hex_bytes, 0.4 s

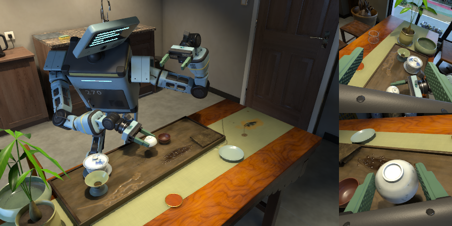R -95 721 1044, 89 34 -31, -33 0 -95, 62. L 12 379 1129, -46 31 -83, -87 2 49, 96. Camera 799, 0 48 88, 100 0 0

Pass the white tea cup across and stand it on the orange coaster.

A1C81C6A77FDB798008757718C699C646756512209
